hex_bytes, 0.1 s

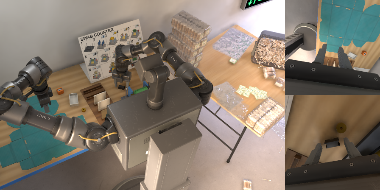R -48 1530 1343, 0 100 0, 97 0 -24, 62. L -394 1245 940, 0 100 0, -46 0 89, 32. Base. Camera 1557, 4 77 64, 100 -5 0

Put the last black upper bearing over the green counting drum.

800800800800800800CCC800800800800800800B49800800800
